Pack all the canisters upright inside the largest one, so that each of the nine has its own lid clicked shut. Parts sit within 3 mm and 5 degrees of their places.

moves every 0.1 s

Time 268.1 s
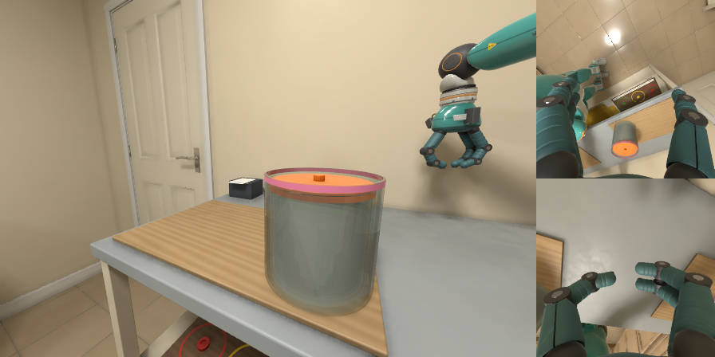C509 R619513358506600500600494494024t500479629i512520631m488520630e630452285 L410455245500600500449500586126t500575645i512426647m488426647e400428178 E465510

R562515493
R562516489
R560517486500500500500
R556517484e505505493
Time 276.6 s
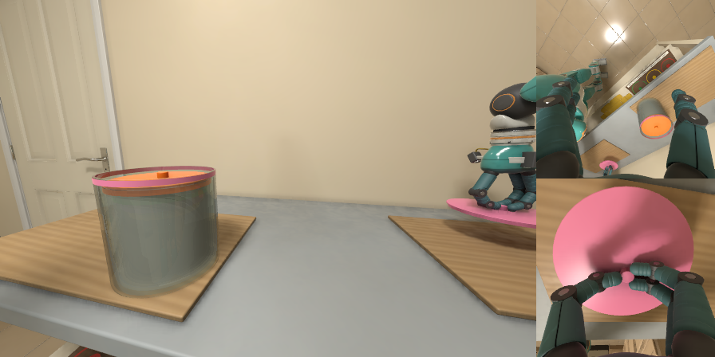C509 R634534348505600500600495495008t500487629i512513631m488511631e633449279 L410455245500600500449500586126t500575645i512426647m488426647e400428178 E465510

R438481503t500516488
R437482503
R437482503
R437482502500500500500
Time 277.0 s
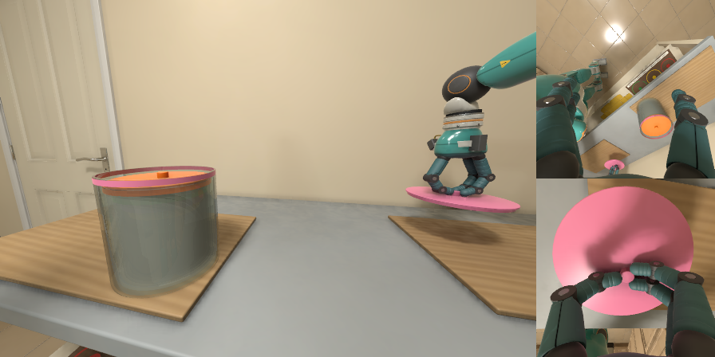C509 R610527349505600500600495495008t500487629i512513631m488511631e631449282 L410455245500600500449500586126t500575645i512426647m488426647e400428178 E465510

R437483501
R438484501
R438484500
R437484499
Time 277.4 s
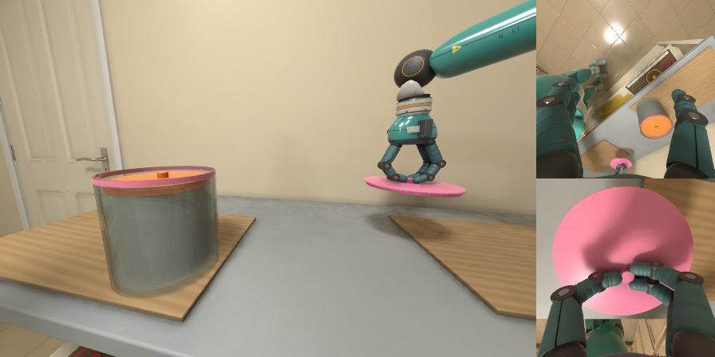C509 R580519349505600500600495495008t500487629i512513631m488511631e626450291 L410455245500600500449500586126t500575645i512426647m488426647e400428178 E465510

R437484497
R436484496
R437485495
R438485494500500500500e464502531
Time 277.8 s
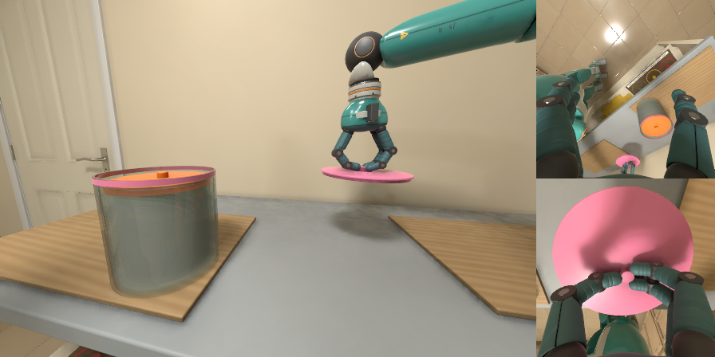C509 R553512347505600500600495495008t500487629i512513631m488511631e614453305 L410455245500600500449500586126t500575645i512426647m488426647e400428178 E465510

R438485492e460497528
R437485490e455494526
R437485490
R438485489
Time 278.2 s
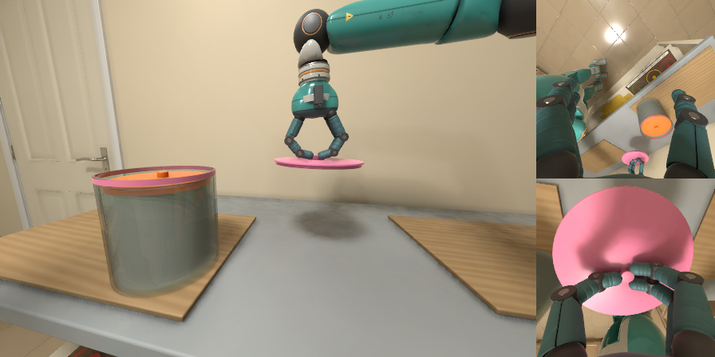C509 R526505343505600499600495495008t500487629i512513631m488511631e595451317 L410455245500600500449500586126t500575645i512426647m488426647e400428178 E465510

R438486488
R439488487
R438492486e445494508
R438496485501500500500e442496504
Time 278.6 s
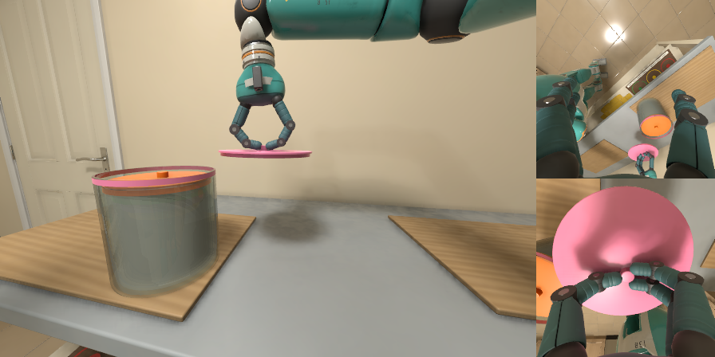C509 R499501337505600499600495494008t500487629i512513631m488511631e572450322 L410455245499600500449500586126t500575645i512426647m488426647e400428178 E465510

R436498484e440499500
R438499485e440501496
R439500485e441501491
R441500486
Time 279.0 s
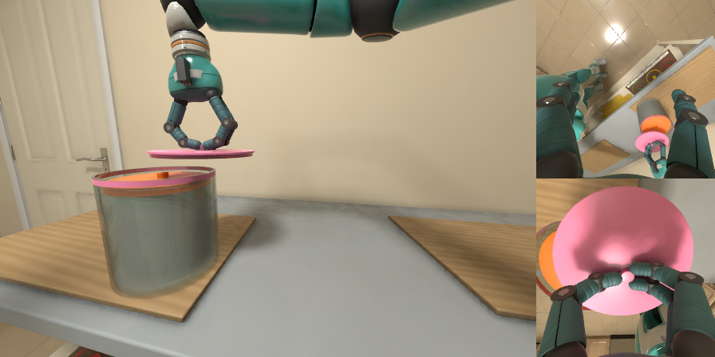C509 R472501330506600499600494494008t500487629i512513631m488511631e545450321 L410455245500600500449500586126t500575645i512426647m488426647e400428178 E465510

R451502488
R462507490
R478511494
R490512498
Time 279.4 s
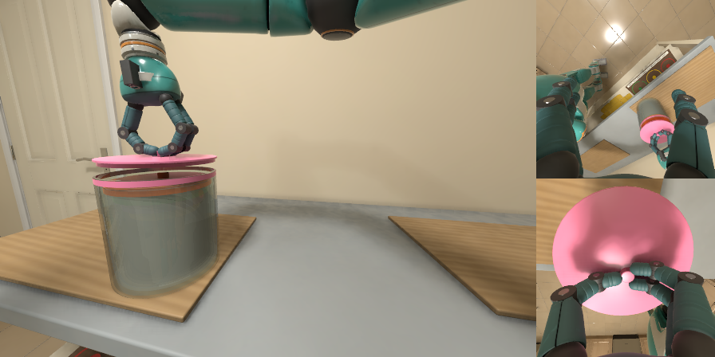C509 R458504327505600500600494494008t500487629i512513631m488511631e529453315 L410455245500600500449500586126t500575645i512426647m488426647e400428178 E465510

R498510500
hold
hold
R500500500
hold
